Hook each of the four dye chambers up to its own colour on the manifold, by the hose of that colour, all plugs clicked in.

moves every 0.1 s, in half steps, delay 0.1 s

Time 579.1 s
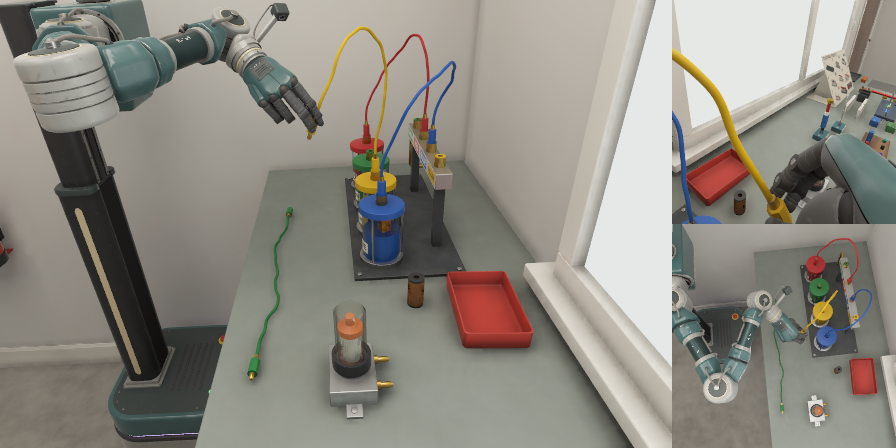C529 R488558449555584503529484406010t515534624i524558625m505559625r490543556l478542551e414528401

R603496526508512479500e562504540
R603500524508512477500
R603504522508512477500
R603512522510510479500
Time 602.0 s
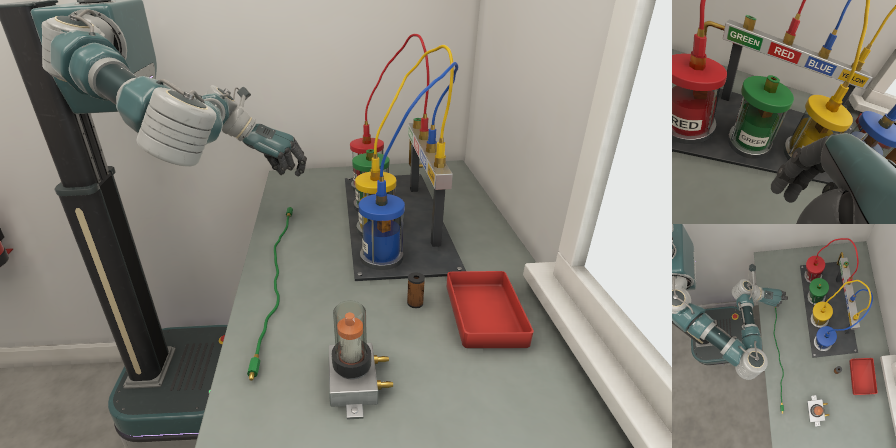C529 R465608508518595524596487477029t515525624i524568625m506569625r490541566l478539559e434550421

R487580513498472500500
R494534505
R498506500500498500500
hold
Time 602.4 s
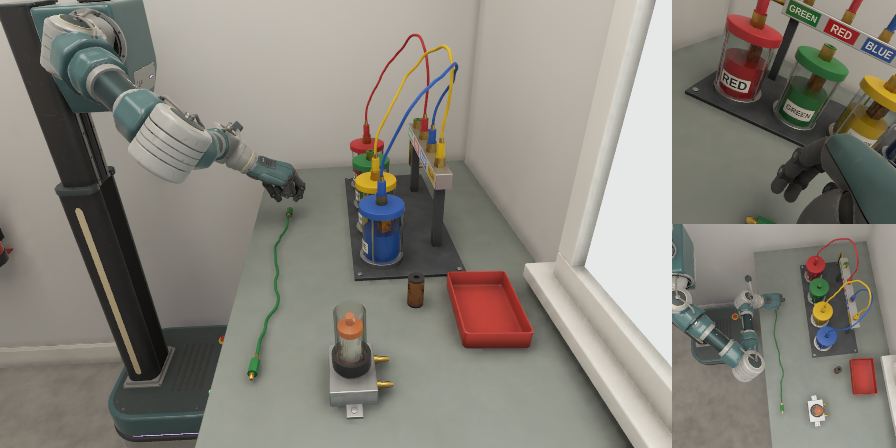C529 R462625511513596526599488497029t515525624i524568625m506569625r490541566l478539560e432555420

hold
R498514502498500500500
R498536502494500503500
R496544502492500503500
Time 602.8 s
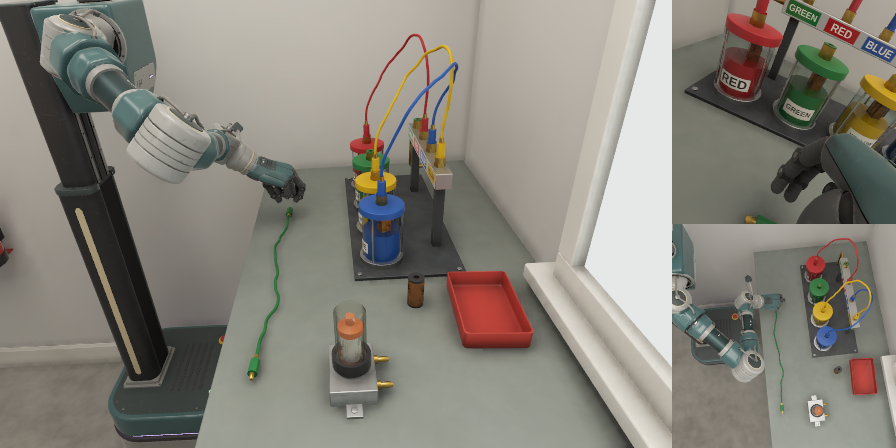C529 R462626510513596525599488497029t515525624i524568625m506569625r490541566l478539560e431556420

R498538502e503516512
R498522502e503506506
R498508502
hold
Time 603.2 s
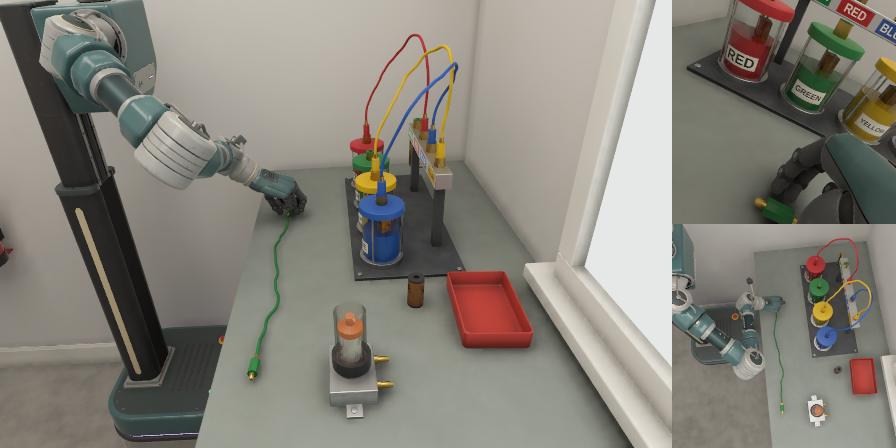C529 R462634510511597522599489498028t515525624i524568625m506569625r490541566l478539560e432559423

Ri500499500m500499500
Rt500503501i500495500m500495500
hold
Rt500503500i500495500m500495500
Rt500505500i500495500m500495500
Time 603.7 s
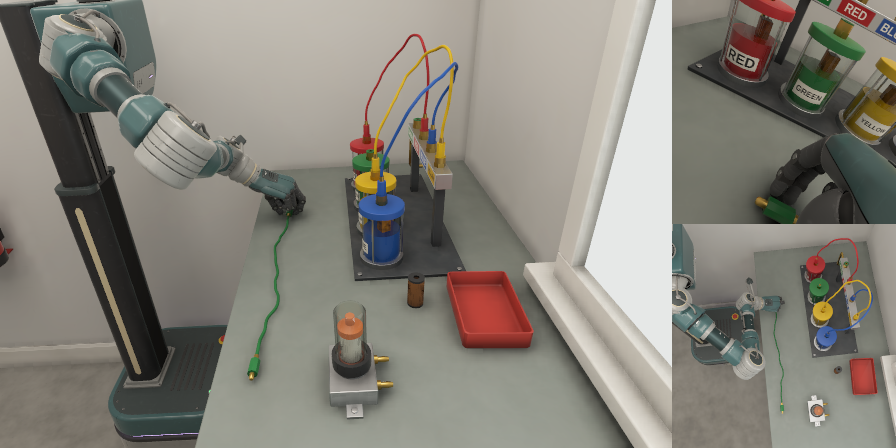C529 R461634510511597522599489498023t515527625i524565625m506565625r490541566l478539560e432559423

Rt500505500i500495500m500495500
Ri500495500m500495500
Rt500505500i500495500m500495500
Rt500504499i500499499m500499499
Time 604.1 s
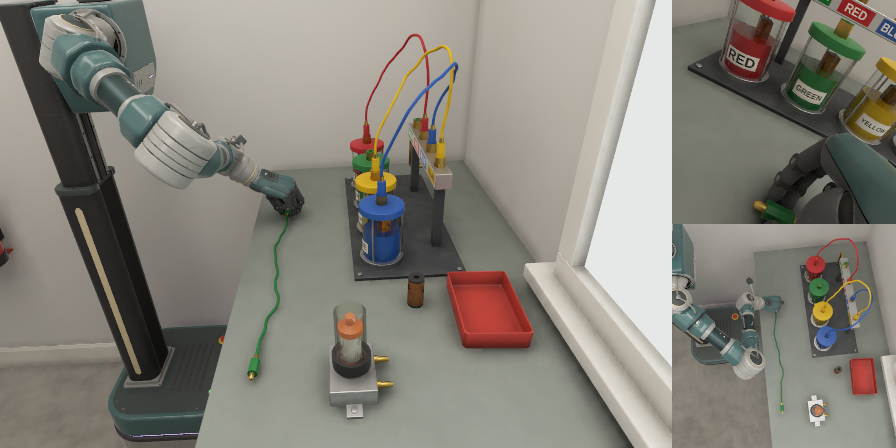C529 R461634510511597522599489498014t515531625i524560626m506561626r490541566l478539560e432559423

Rt501514496i499495498m499495497r500500499l501500498
Rt502523491i498491496m499491495r500500497
Rt502526489i497488495m499488494l501500497
Rt502524490r500500497
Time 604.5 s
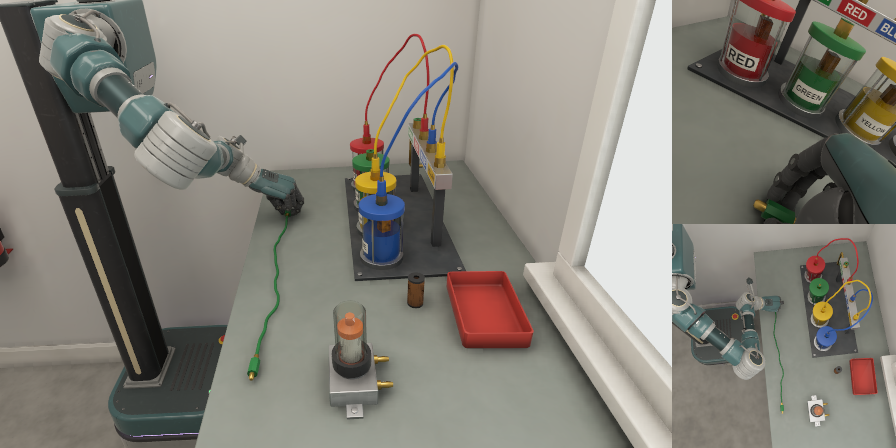C529 R461634510511597522599489498011t516533624i524559625m506560625r490541564l479539558e432559423

Ri498486495m500487494r500500497l501500498
Rl501500498
Rr500500497l500500498
hold
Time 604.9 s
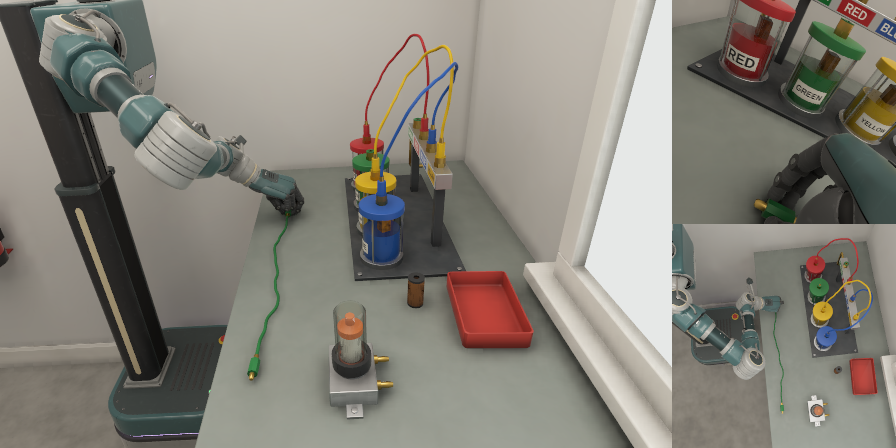C529 R461634510511597522599489498010t516534624i524558625m507560625r490541561l479540555e432559423

Rt502524490i497488495r500501497l500500498
R496472504487494493500
R495432507470484483500e528474515
R495408509460478478500r500501498l500501498e541460524
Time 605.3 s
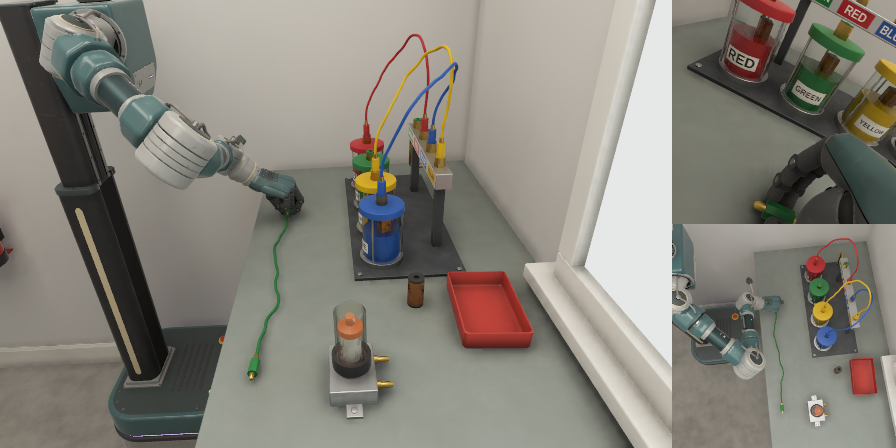C529 R461632510513597519599487500010t516533624i524558625m508559625r490541558l479540553e433559424

R495406509457476476500e543454528
R503408508457476476500e543450532
R513412507457478476500r499501499l500501499e543444534
R525416508457478476500e539438532
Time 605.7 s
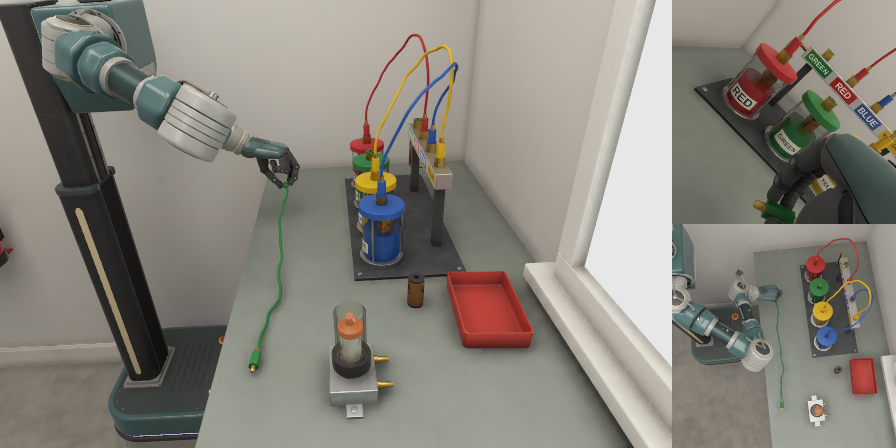C529 R462612510529595493593473523010t516533624i524558625m507559625r490542556l478541551e442549430

R537420508458476478500e531432525
R547428507458476478500e524428520
R555432505457478476500e518430518
R559438506457478476500e514432517
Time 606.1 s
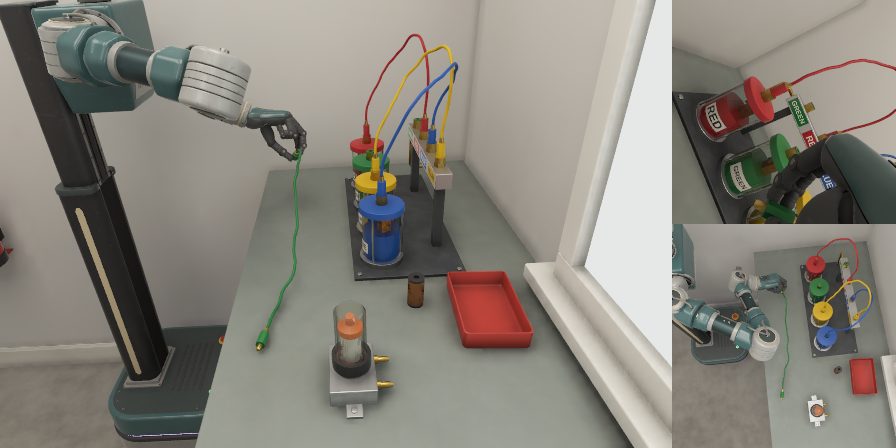C529 R471595511549583472582469548010t516533624i524558625m507559625r490543556l478541551e449535436

R563444508457476476500e507434513
R569454509459476476500e506436516
R577464511459478476500
R582480512457478476500
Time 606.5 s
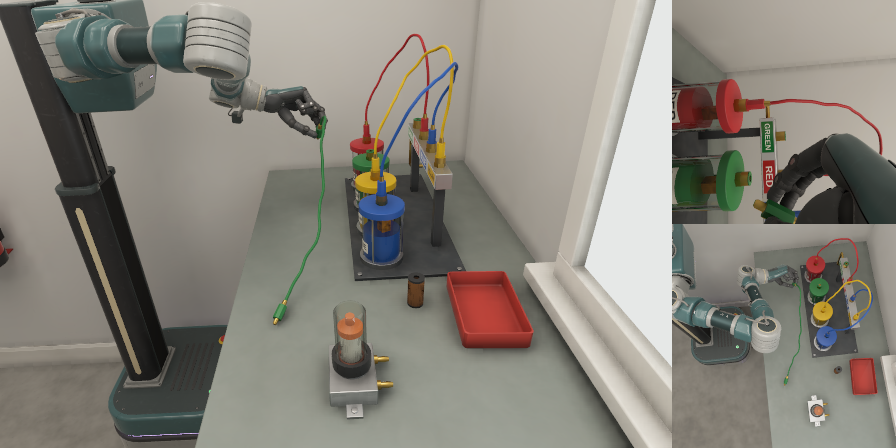C529 R486582511568561459566474571010t516533624i524558625m507559625r490543556l478541551e452520441

R584496514458476478500e503496512
R586504514460476478500e502518502
R586510512459476476500e502536496
R559510508470482483500e502530498
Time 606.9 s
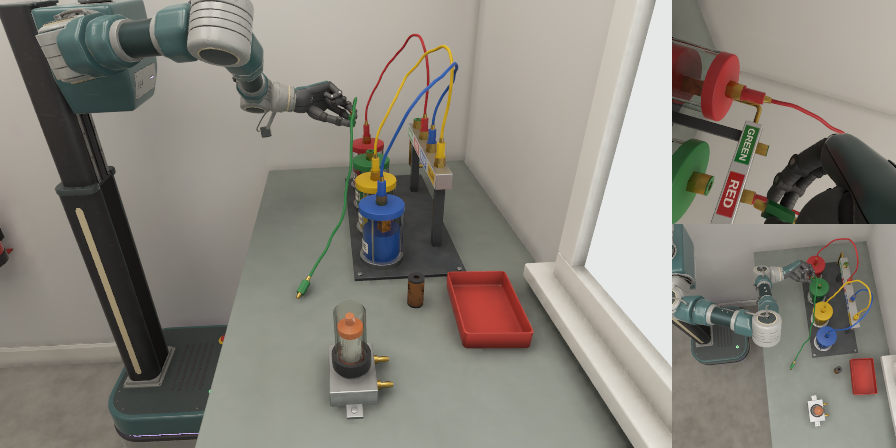C529 R506579514584534457549489587010t516533624i524558625m507559625r490543556l478541551e453518444

Re500514496
hold
R496500502
hold
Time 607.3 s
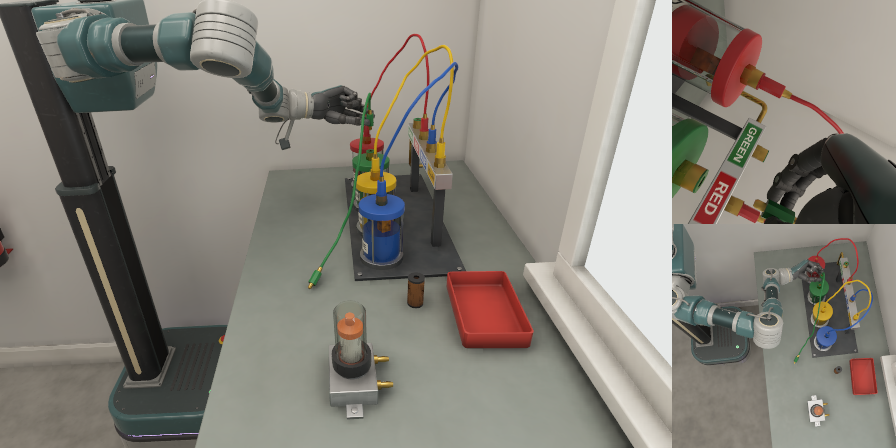C529 R514580515589522461541498591010t516533624i524558625m507559625r490543556l478541551e453521443

R498500502
Rt503524490
hold
hold
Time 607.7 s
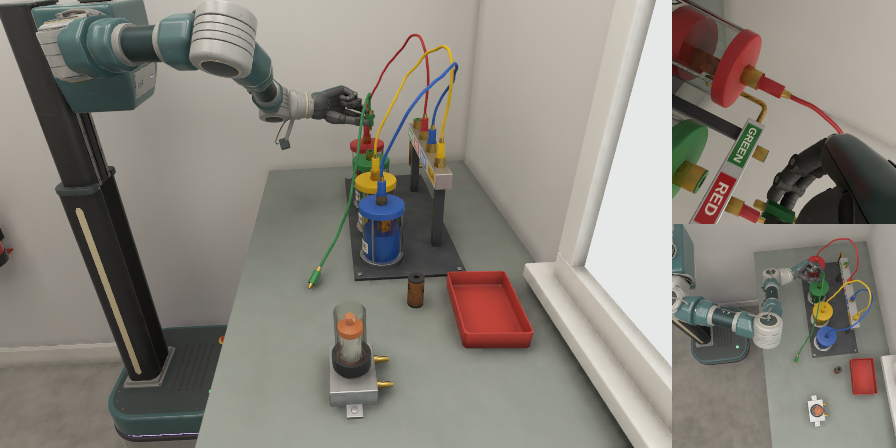C529 R514580515589522461541497591010t516533624i524558625m507559625r490543556l478541551e453522443

hold
hold
hold
R498520500498500500500
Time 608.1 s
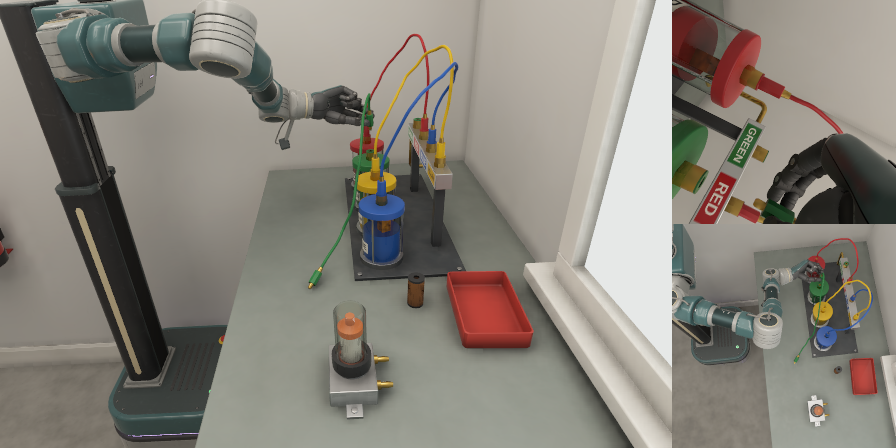C529 R514580515589522461541497591010t517533624i524559625m507559625r490543556l478541551e453522443

R498542498498500502500
R500550498498500502500
R500546500498500502500e498548496
R498532500e495544494
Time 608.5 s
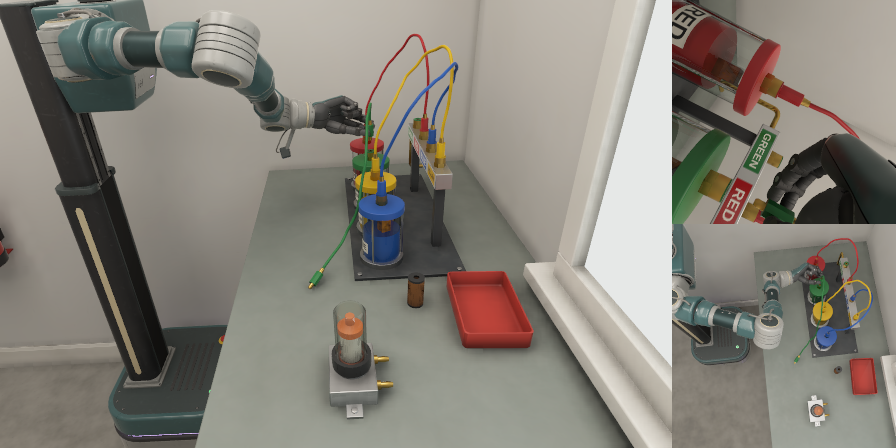C529 R514587514589523460541498591010t517533624i524559625m507559625r490543556l478541551e453527444

R498518500
R498508502
R498508502
R496508502
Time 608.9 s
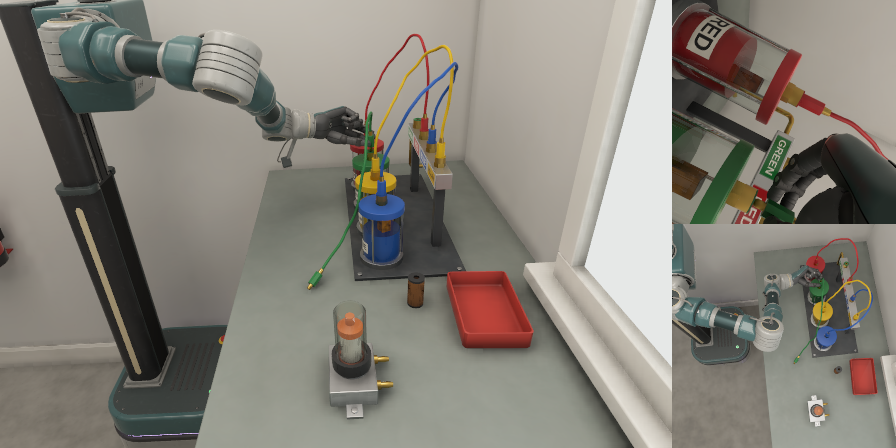C529 R514592514589523460541499591010t517533624i524559625m507559625r490543556l478541551e453533443

R496508502t501524491
R496512500
R498518500
R498518498
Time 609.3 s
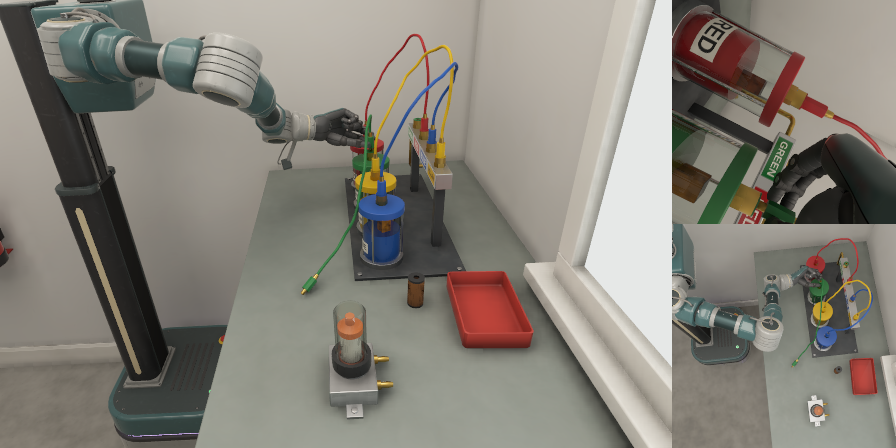C529 R514593514589523461541499591010t515533624i524558625m507559625r490543556l478541551e453534443

hold
R498506498t505525490i498489496m498488494
R498500500
R498498500
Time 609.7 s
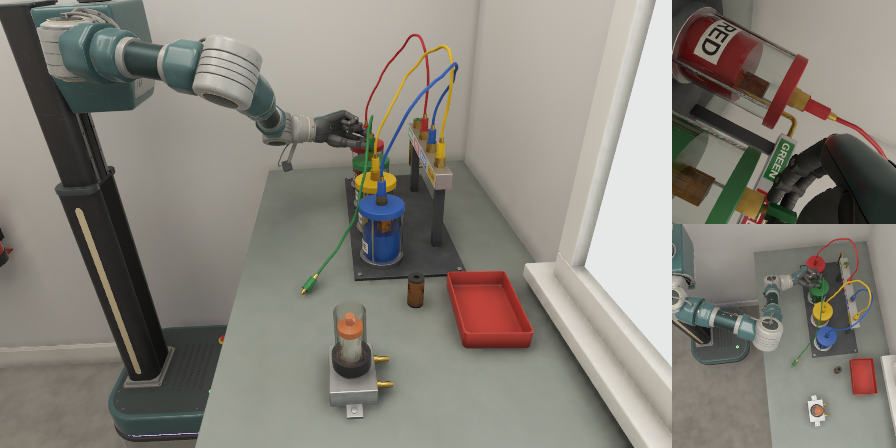C529 R514594515589523461541499591010t514533624i524557625m507559625r490543556l478541551e453535444

hold
hold
Rt503519493i498492497m500491496
Rt501507498i499497499m500497499
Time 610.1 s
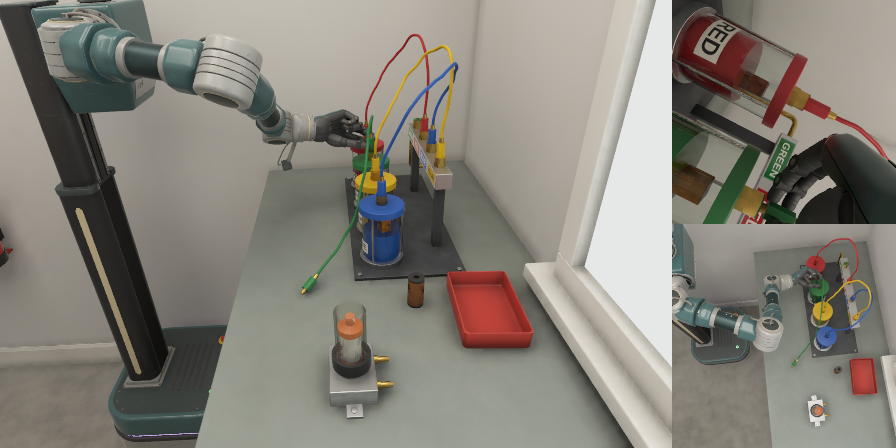C529 R514594514589523461541499591010t515533624i524558625m506559625r490543556l478541551e453534443

Rt500499500i500501500m500501500
Rt500499500
Rt500498500i500502500m500502500
Rt500498500i500502500m500502500
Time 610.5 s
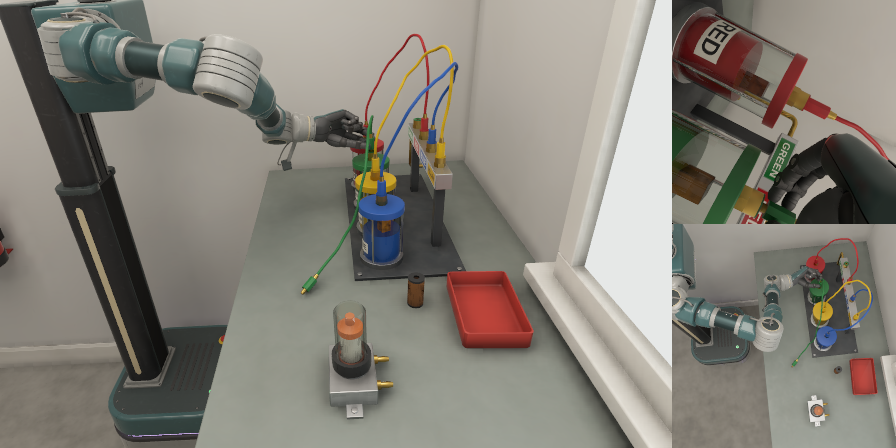C529 R514594514589523460541499591014t515531624i524559625m506560625r490543556l478541551e453534443

Rt500497500i500503500m500503500
hold
R498496502500500504500t500499500i500502500r500500501l500500501
R502490502508500521500i500502500m500501500r500500503l500499503
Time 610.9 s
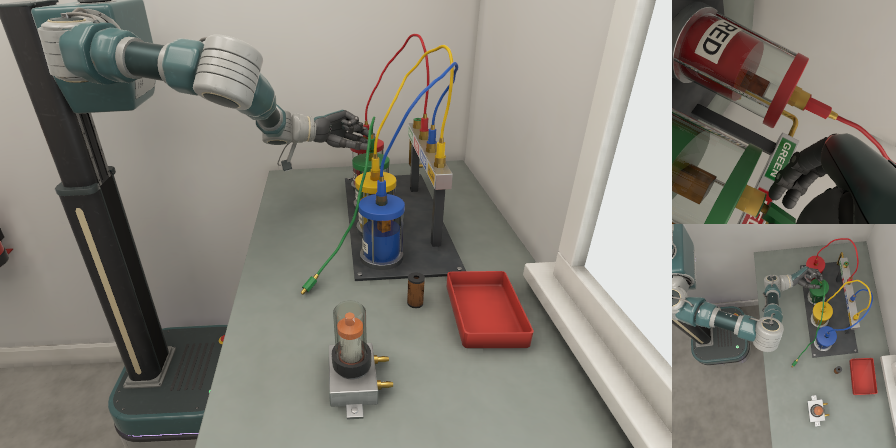C529 R514594514589523460541499591020t514528624i524562625m506563625r490543556l478541551e453534443

R504482500518500540500t501501500m500501500r500499504l501497504
R506478495523500550500r501497504l501498505
R508482495523498552500r500497504
R508486499523498550500t500501500l500500503e488430485
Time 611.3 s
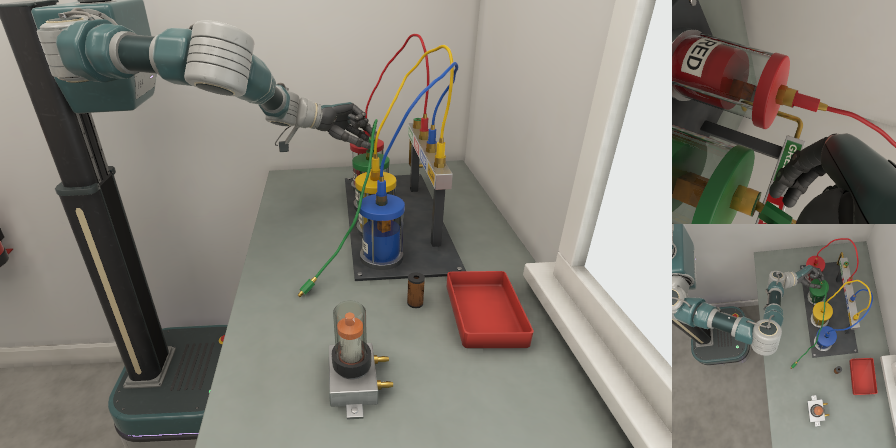C529 R515593514579549464541500591021t515528624i524564625m506564625r490541560l478539555e451527438

R504490502523500548500r500500502
R500492504515500531500
R498496502r500501501
Rr500501501
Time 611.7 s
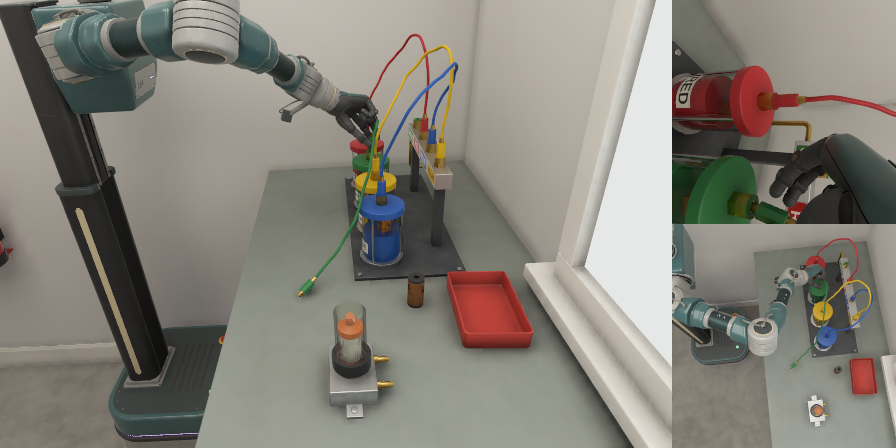C529 R516591513559576474541500591022t515528625i524564625m506564625r490540563l478539558e449515436

hold
hold
Rt499502499
R498502502
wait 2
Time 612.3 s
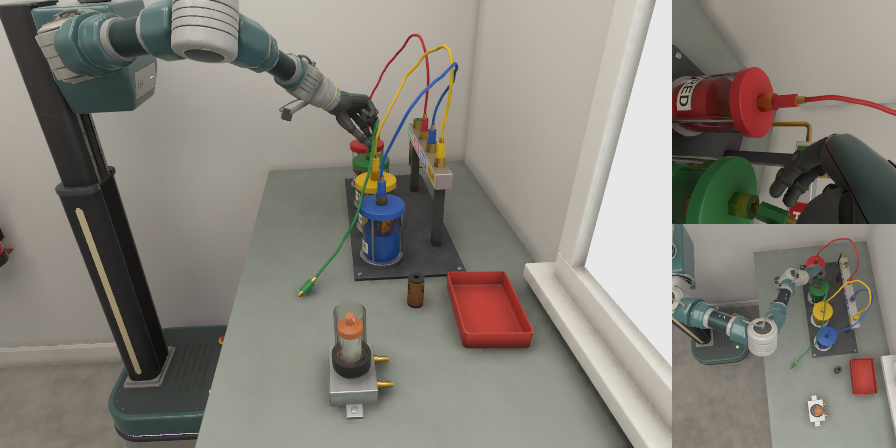C529 R516592513559577474541500591021t515529624i524564625m506564625r490540564l478539558e449515436

Rt500501500
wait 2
R500498496508500497500
R501496490513500493500t501500500i500498500m500498500r500500502l501500502
Ri500496500m500496500
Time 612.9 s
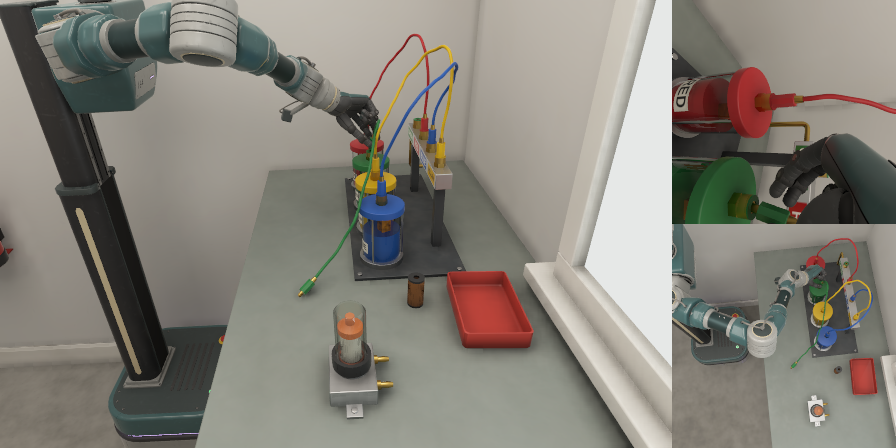C529 R516592513560577477541496591020t514529624i524564625m506564625r490540564l478539558e448516435

R498498498504500498500i500496500m500496500r500500502
Rt500499500i500496500m500495500
Ri500495500m500495500
Ri500501500m500495500
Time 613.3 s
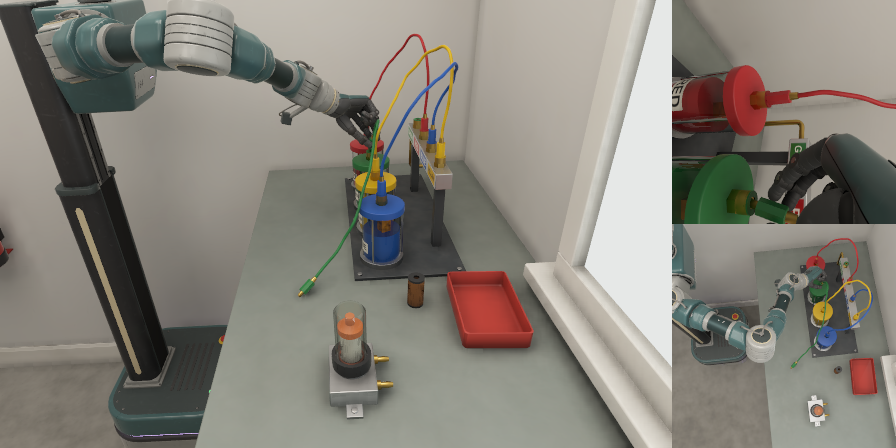C529 R516591512561576479541492591016t515528624i524560625m506559625r490540566l479539560e447519432

Ri500502500m500495500
Rm500495500
Rt500505499i500496499m500499499
Rt501509498i499493499m500498498r500500497l500500498
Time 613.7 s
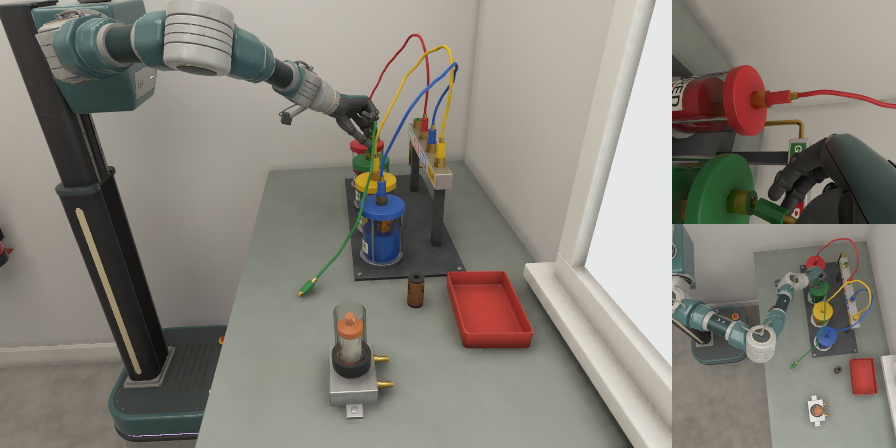C529 R516591512561576479541492591015t515528624i524561625m506555626r490540566l479539560e447519432

R498500502500500502500t500507499i499495499m500499498l501500497
R498504504502500516500t500506499i499496499m500497498r500500497
R499506506505498530500t500507498i499495498r500500497l501500497
R497506506507498535500t501509498m500497499r500500497
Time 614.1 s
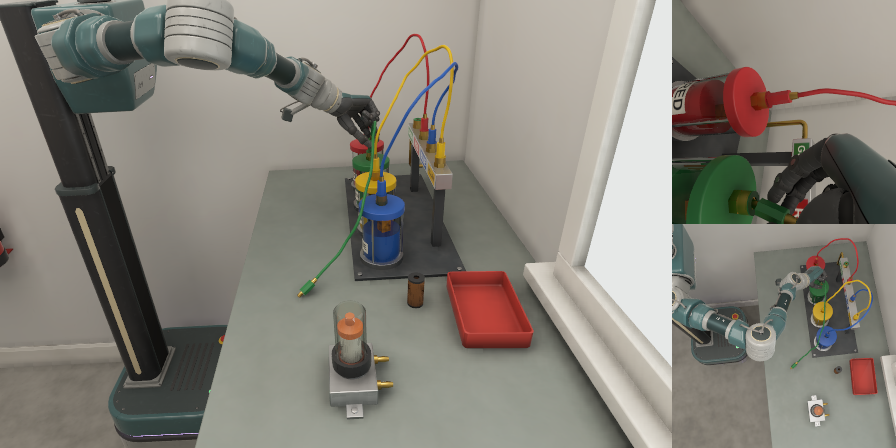C529 R516592512555581480541494591012t514529624i523558625m506555624r490540563l479539557e447517433

R495504507507498535500t502511497i499495498m500497499l500500498e507448533
R495502507507498533500t503513497i499494499m500496499r500500497l500500498e507458533
R497502506507498531500t503514496i499493498m499496498l500501498e509476529
R497500506506498524500r500501497l500501498
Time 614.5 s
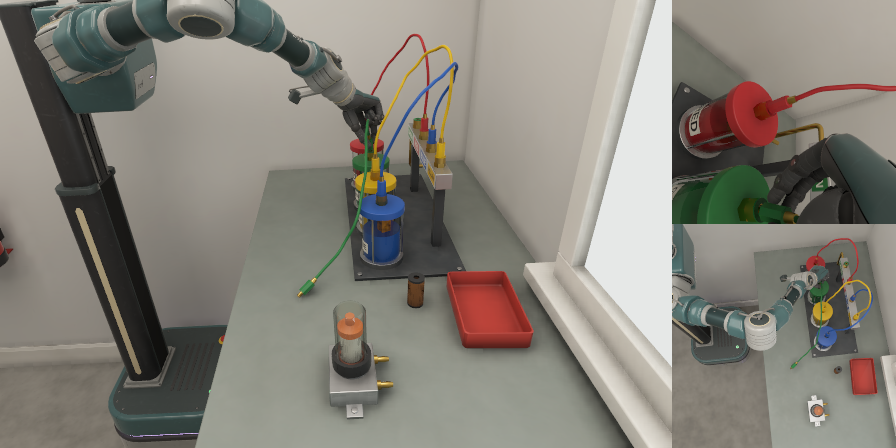C529 R515592513533593485541500591010t514530624i523557625m506554624r490540559l479539554e448506439

Rl500501498
hold
R494502505r499501499l500501499
hold
